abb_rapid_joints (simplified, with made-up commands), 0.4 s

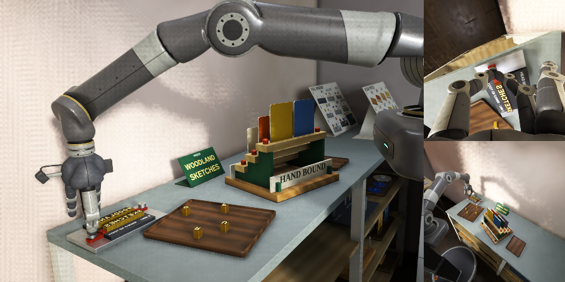R joints -11 73 -14 47 -5 72 27, 803 69 936, 2 -1 -100, 68 -74 2, 0, tips 0 -13 176, 30 105 172, 0 9 178, -30 100 174. Torso joints 901. Base. Camera 293 763 1297, 27 -94 -21, -96 -26 -5
MoveAbsJ [-11.1,72.7,-14.0,47.0,-5.2,71.5,27.4], v10, fine, tool0;
g_MoveTo 0.0;
Set_thumb [0.0,-12.8,175.6];
Set_index [30.3,104.7,172.4];
Set_middle [0.0,9.2,178.3];
Set_ring [-30.3,99.5,174.4];
Set_torso [900.9];
Set_base [0.0,0.0,0.0];

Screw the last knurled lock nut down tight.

MoveAbsJ [-14.6,74.7,-23.5,45.6,3.2,74.7,71.3], v100, fine, tool0;
Set_thumb [0.0,-5.1,172.2];
Set_index [30.3,107.6,169.6];
Set_middle [0.0,-4.5,171.6];
Set_ring [-30.3,98.4,174.3];
